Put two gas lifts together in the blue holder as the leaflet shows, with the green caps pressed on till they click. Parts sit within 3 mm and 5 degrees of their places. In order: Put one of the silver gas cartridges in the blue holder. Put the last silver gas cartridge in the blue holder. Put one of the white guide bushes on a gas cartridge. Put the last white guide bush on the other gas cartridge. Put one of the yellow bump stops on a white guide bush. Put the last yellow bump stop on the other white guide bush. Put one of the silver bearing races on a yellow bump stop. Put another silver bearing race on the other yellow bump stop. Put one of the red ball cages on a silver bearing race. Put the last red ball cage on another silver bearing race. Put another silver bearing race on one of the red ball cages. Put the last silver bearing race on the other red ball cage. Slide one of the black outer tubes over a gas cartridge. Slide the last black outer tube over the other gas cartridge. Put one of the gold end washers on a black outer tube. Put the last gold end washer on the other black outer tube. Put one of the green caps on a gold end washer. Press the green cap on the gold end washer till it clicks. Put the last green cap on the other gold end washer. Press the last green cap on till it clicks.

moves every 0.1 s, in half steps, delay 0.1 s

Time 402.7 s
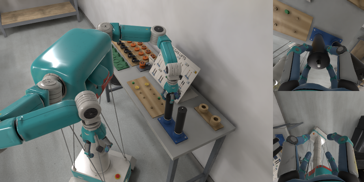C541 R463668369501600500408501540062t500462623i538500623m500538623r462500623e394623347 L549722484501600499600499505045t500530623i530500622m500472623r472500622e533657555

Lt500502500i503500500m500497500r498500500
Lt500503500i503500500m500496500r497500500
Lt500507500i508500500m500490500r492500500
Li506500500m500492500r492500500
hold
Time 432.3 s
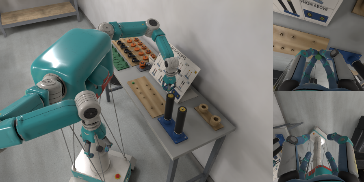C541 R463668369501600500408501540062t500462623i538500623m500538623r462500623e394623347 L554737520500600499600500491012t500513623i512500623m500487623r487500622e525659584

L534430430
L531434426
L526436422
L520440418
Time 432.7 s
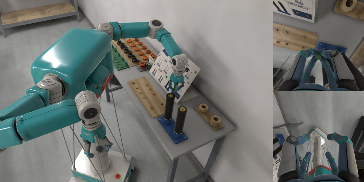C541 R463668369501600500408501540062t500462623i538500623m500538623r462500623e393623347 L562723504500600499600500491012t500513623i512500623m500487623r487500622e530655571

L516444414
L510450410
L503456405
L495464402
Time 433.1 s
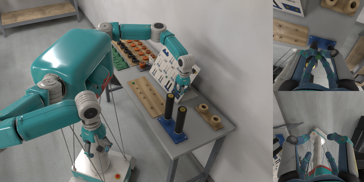C541 R463668369501600500408501540062t500462623i538500623m500538623r462500623e393623347 L565711485500600499600500491012t500513623i512500623m500487623r487500622e533651553

L491472403
L489482409
L488488421
L491492443
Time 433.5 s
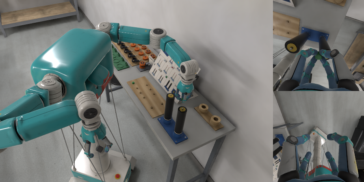C541 R463668369501600500408501540062t500462623i538500623m500538623r462500623e393623347 L563707464499600499600500491012t500513623i512500623m500487623r487500622e531649531

L494496464
L496498482
L496498492
hold
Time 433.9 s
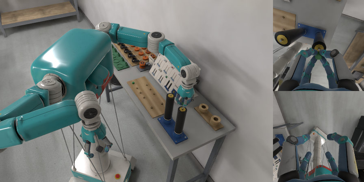C541 R463668369501600500408501540062t500462623i538500623m500538623r462500623e393623347 L562706457500600499600500491012t500513623i512500623m500487623r487500622e528649521

hold
hold
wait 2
L499512502
L499524502
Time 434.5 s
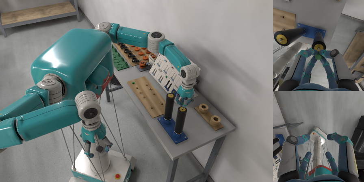C541 R463668369501600500408501540062t500462623i538500623m500538623r462500623e394623347 L562706457500600499600500491012t500513623i512500623m500487623r487500622e528649521

L500524500
L500518500
L499514502
L499512502
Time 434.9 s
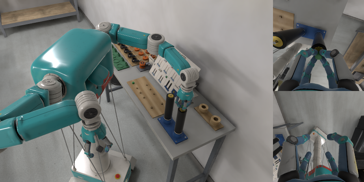C541 R463668369501600500408501540062t500462623i538500623m500538623r462500623e394623347 L562712457500600499600500491012t500513623i512500623m500487623r487500622e527652521

hold
L497500501
hold
hold
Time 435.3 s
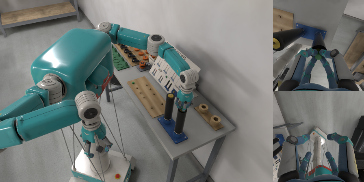C541 R463668369501600500408501540062t500462623i538500623m500538623r462500623e393623347 L562714457500600499600500491012t500513623i512500623m500487623r487500622e527653521

Lt500489494m499516492
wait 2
Lt500494497i492500496m499508496r508500496
Lt500501500i499500500m500501500r501500500
Lt500502500i501500500m500499500r499500500
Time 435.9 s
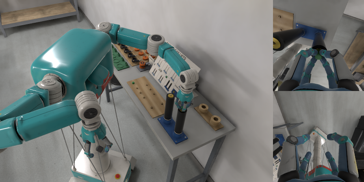C541 R463668369501600500408501540062t500462623i538500623m500538623r462500623e393623347 L562714457500600499600500491013t500513623i512500623m500487623r486500623e527653521

Lt500503500i502500500m500498500r497500500
Lt500503499i503500499m500496499r496500499
Lt500506500i507500499m500493499r494500500
Li507500500
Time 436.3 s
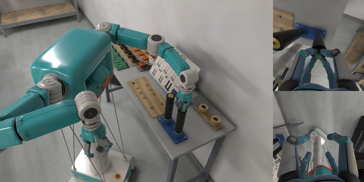C541 R463668369501600500408501540062t500462623i538500623m500538623r462500623e393623347 L562714457500600499600500491018t500516623i515500623m500485623r484500623e527653521

Lm500496500
hold
Li501500500
L498494499
L498486499
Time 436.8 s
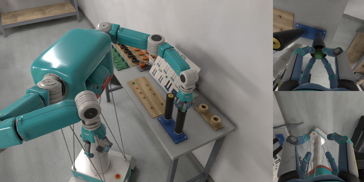C541 R463668369501600500408501540062t500462623i538500623m500538623r462500623e393623347 L562714457500600499600500491029t500521623i521500623m500479623r479500623e527653521

L498482499t500495500i495500500m500504500r505500500
L499482502
L499486502m500504500
Lt500495500i495500500m500504500r505500500
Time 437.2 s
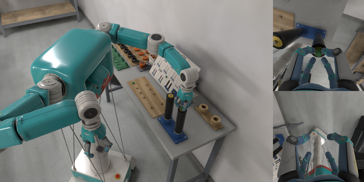C541 R463668369501600500408501540062t500462623i538500623m500538623r462500623e394623347 L562711457500600499600500491023t500518623i519500623m500481623r481500623e527652521

Lt500495500i495500500m500504500r505500500
Li495500500m500504500r505500500
L498498499t500495500i495500500m500505500r505500500
L497500501i495500500m500505500r505500500
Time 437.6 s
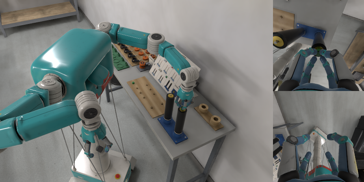C541 R463668369501600500408501540062t500462623i538500623m500538623r462500623e393623347 L562710457500600499600500491014t500512623i514500623m500485623r486500623e527651521

L497504501m500505500
L499510502t500497499i495500498m500504498r505500498
L499516502t500494497i490500495m500508496r510500495
L499522502i491500495
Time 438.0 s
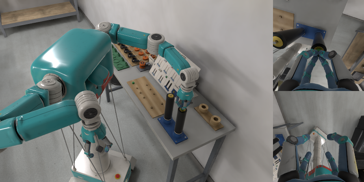C541 R463668369501600500408501540062t500462623i538500623m500538623r462500623e393623347 L562711457500600499600500491006t500509623i510500624m500490623r490500624e527652521

L499524502t500494497i489500494m500509495r511500494
Lt500493496i488500493m500510494r512500493
L499516504t500495497i490500494m500509495r510500494
L499504504t500501499i497500497m500502498r503500497
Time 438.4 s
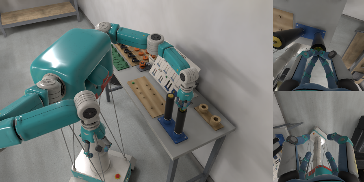C541 R463668369501600500408501540062t500462623i538500623m500538623r462500623e393623347 L562712457501600499600499491006t500508623i510500623m500489623r490500623e527652521

L499496502t500508500i506500499m500494500r494500499
L499492502t500511501i509500500m500491501r491500500
Lt500511501i510500501m500490501r490500501
Lt500505501i506500501m500494501r494500501
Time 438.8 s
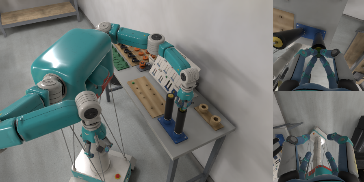C541 R463668369501600500408501540062t500462623i538500623m500538623r462500623e393623347 L563711457500600499600500491019t500516623i515500622m500484623r485500622e527652521

L498500499m500498500
L498506499
L497510501
L497510501
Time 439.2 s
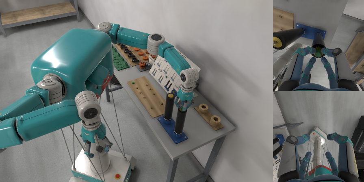C541 R463668369501600500408501540062t500462623i538500623m500538623r462500623e393623347 L562712457500600499600500491025t500519623i519500623m500481623r481500623e527652521

L497508501
hold
hold
Lt500496500i496500500m500504500r504500500
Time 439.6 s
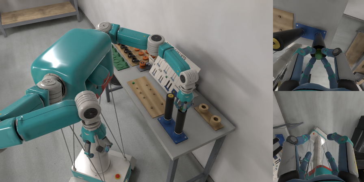C541 R463668369501600500408501540062t500462623i538500623m500538623r462500623e394623347 L562714457500600499600500491025t500519623i519500623m500481623r481500623e527653521

Lt500497499i496500499m500504499r504500499
Lt500493497i491500496m500509496r510500496
Lt500499499i499500499m500501499r502500499
Lt500495499i494500498m500506498r506500498
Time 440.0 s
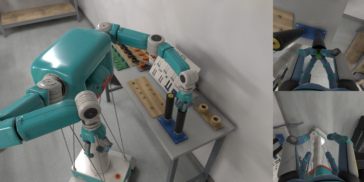C541 R463668369501600500408501540062t500462623i538500623m500538623r462500623e394623347 L562714457500600499600500491017t500515622i515500622m500485622r485500622e527653521

Lt500492497i489500495m500511495r511500495
Lt500490495i486500493m500514493r514500493
L499492502
L499488502
hold
L498492499
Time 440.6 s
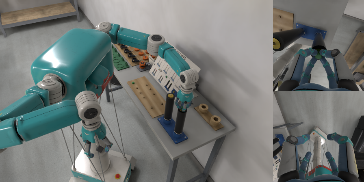C541 R463668369501600500408501540062t500462623i538500623m500538623r462500623e394623347 L562713457500600499600500491014t500513622i513500621m500486621r486500622e527653521

hold
hold
hold
L497496501
L497500501
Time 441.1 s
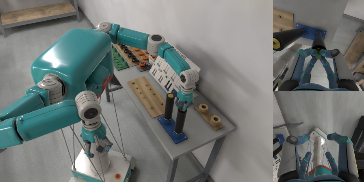C541 R463668369501600500408501540062t500462623i538500623m500538623r462500623e394623347 L563713457500600499600500491014t500513622i513500621m500486621r486500622e527653521

Lt500495498i492500497m500508497r508500496
hold
Lm500508496
Li492500496
Lt500496498i494500497m500506497r506500497
Lt500499499i498500499m500502499r502500499
Lt500501500i501500500m500499500r499500500
Lt500502500i502500500m500498500r498500500
Lt500503500i503500500m500497500r497500500
Lt500504500i504500500m500496500r497500500
